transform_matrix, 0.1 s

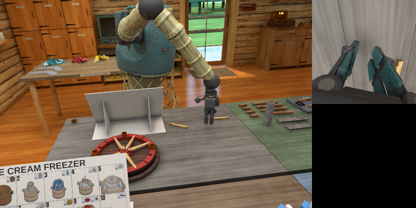R 687 -37 61, 0 -1 -100, -69 73 -1, 30. Base. Camera 1482 -850 696, -78 46 -43, 53 85 -5
matrix: -0.728 -0.686 -0.002 0.687 -0.686 0.728 -0.011 -0.037 0.009 -0.006 -1.000 0.061; gripper: 0.030
base: 0.000 0.000 0.000

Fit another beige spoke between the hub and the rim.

matrix: -0.576 -0.817 -0.004 0.666 -0.817 0.576 -0.003 0.024 0.005 0.002 -1.000 0.051
